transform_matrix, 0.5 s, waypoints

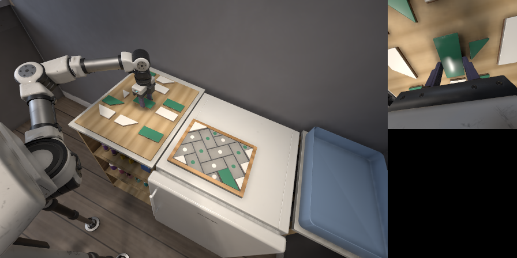R 684 143 888, 0 0 -100, 96 27 0, 47. Base. Camera 302 -382 1537, 52 31 -80, 65 -75 13
matrix: -0.266 0.964 0.003 0.684 0.964 0.266 0.001 0.143 0.000 0.003 -1.000 0.888; gripper: 0.047
base: 0.000 0.000 0.000

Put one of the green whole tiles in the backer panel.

matrix: -0.552 0.834 -0.004 0.689 0.834 0.552 0.003 0.077 0.005 -0.002 -1.000 0.929; gripper: 0.037
